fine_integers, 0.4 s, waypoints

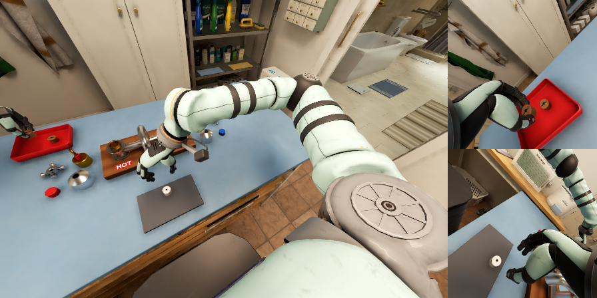R 380 -16 98, 0 -1 -100, 13 99 -1, 38, tips 13 14 105, 20 65 105, 5 65 105. L 718 309 79, -1 -1 -100, -100 -3 1, 17, tips 13 -24 104, 20 -53 105, 5 -54 105. Base. Camera 149 -40 466, 49 -36 -79, -49 -87 8
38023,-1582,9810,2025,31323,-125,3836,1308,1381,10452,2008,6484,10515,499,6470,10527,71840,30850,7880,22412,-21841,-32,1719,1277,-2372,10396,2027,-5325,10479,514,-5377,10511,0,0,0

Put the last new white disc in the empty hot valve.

36282,-901,6869,72,31445,-89,3822,1321,1435,10451,2005,6489,10512,496,6476,10523,73639,33341,6919,23128,-21203,118,224,1364,-3473,10103,1929,-4760,10320,503,-4736,10302,-4,1,0
